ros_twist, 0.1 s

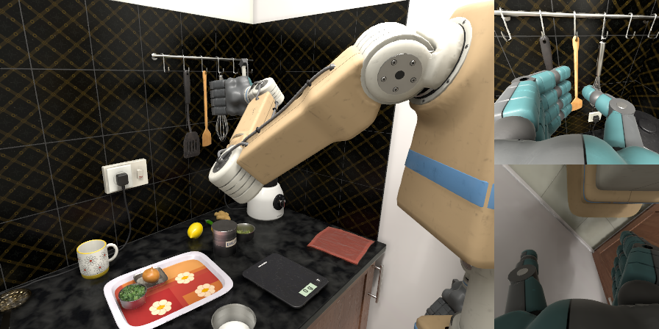R 278 -190 688, 0 0 -100, 0 100 0, 156, tips 0 -96 181, 43 93 184, 14 93 184, -14 93 184, -43 93 184. L 668 548 1376, 83 56 -9, 56 -83 1, 21, tips 0 25 180, 43 -22 183, 14 -22 183, -14 -22 183, -43 -22 183. Camera -463 468 1451, 96 -1 -28, -1 -100 0

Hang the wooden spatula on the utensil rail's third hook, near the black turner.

right_twist: {linear: {x: 0.000, y: 0.000, z: 0.000}, angular: {x: 0.00, y: 0.00, z: 0.00}}
right_gripper: {position: 0.156}
right_thumb: {thumb_x: 0.000, thumb_y: 0.000, thumb_z: 0.000}
right_index: {index_x: 0.000, index_y: 0.000, index_z: 0.000}
right_middle: {middle_x: 0.000, middle_y: 0.000, middle_z: 0.000}
right_ring: {ring_x: 0.000, ring_y: 0.000, ring_z: 0.000}
right_little: {little_x: 0.000, little_y: 0.000, little_z: 0.000}
left_twist: {linear: {x: -0.096, y: -0.062, z: -0.024}, angular: {x: 0.00, y: 0.00, z: 0.00}}
left_gripper: {position: 0.022}
left_thumb: {thumb_x: 0.000, thumb_y: 0.000, thumb_z: 0.000}
left_index: {index_x: 0.000, index_y: 0.000, index_z: 0.000}
left_middle: {middle_x: 0.000, middle_y: 0.000, middle_z: 0.000}
left_ring: {ring_x: 0.000, ring_y: 0.000, ring_z: 0.000}
left_little: {little_x: 0.000, little_y: 0.000, little_z: 0.000}
